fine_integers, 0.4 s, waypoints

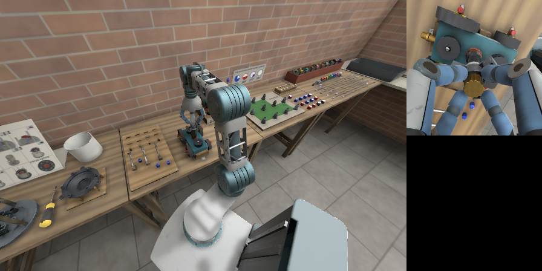R 377 -343 1060, 0 0 -100, -63 78 0, 34, tips 0 -26 157, 27 0 157, 0 27 157, -27 0 157. Base. Head -54 46. Camera -13 98 1558, 40 -56 -72, -81 -59 0
37711,-34337,105991,10443,-29608,-68,3354,0,-2590,15727,2655,0,15745,0,2664,15710,-2661,0,15740,0,0,0,-9459,8104

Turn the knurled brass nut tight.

37703,-34350,106001,8018,-30359,-72,2182,0,-1996,15726,1861,0,15742,0,2027,15708,-1867,0,15739,7,0,4,-9454,8104
